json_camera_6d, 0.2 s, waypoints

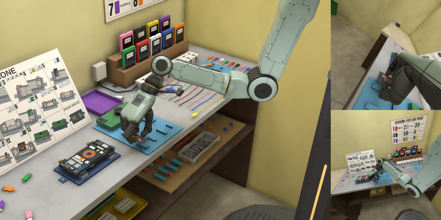R -92 101 1416, -5 86 51, -67 35 -66, 12, tips 22 34 129, 23 77 131, 8 53 84, -13 49 74. Camera 874, 1 -85 -52
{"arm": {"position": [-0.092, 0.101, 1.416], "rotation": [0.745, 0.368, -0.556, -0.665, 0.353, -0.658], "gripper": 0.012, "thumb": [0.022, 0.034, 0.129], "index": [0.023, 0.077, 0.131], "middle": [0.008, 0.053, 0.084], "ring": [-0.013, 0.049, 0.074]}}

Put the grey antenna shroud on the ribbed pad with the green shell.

{"arm": {"position": [-0.079, 0.114, 1.435], "rotation": [0.746, 0.363, -0.559, -0.666, 0.367, -0.650], "gripper": 0.000, "thumb": [0.022, 0.037, 0.127], "index": [0.023, 0.072, 0.129], "middle": [0.008, 0.053, 0.084], "ring": [-0.013, 0.049, 0.075]}}
